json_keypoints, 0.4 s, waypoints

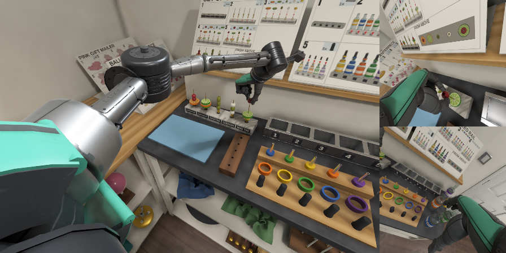R 442 -177 281, 0 0 -100, 100 0 0, 96, tips 15 -12 123, 21 106 124, 4 106 125, -13 107 122, -28 104 102. L 680 262 152, 6 -4 -100, -53 -85 0, 7, tips 15 -30 124, 15 -62 126, 6 -44 68, -10 -41 61, -22 -40 55. Base. Head 41 35. Camera 126 57 515, 53 53 -66, 65 -76 -9
{"right": {"points": [441.9, -176.6, 401.2, 383.8, -176.6, 281.2, 499.8, -176.7, 281.1], "thumb": [14.9, -12.0, 123.1], "index": [21.1, 105.6, 124.2], "middle": [3.9, 106.3, 125.3], "ring": [-12.6, 106.7, 121.6], "little": [-28.2, 104.4, 102.2]}, "left": {"points": [672.4, 267.0, 271.3, 672.5, 250.6, 151.6, 687.1, 273.9, 151.6], "thumb": [15.4, -30.4, 124.4], "index": [15.5, -61.6, 126.0], "middle": [6.5, -44.1, 68.3], "ring": [-10.3, -41.0, 61.0], "little": [-21.6, -40.4, 55.0]}, "base": [0.0, 0.0, 0.000], "head": [0.713, 0.617]}

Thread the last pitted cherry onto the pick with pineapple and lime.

{"right": {"points": [441.5, -176.5, 401.4, 383.4, -176.5, 281.5, 499.4, -176.6, 281.4]}, "left": {"points": [672.5, 267.5, 253.2, 674.9, 254.4, 133.5, 685.5, 271.3, 133.5], "thumb": [15.8, -35.4, 123.1], "index": [16.3, -56.0, 124.6], "middle": [6.3, -44.0, 68.9], "ring": [-10.0, -40.8, 61.2], "little": [-21.2, -40.4, 54.8]}, "base": [0.0, 0.1, 0.000]}
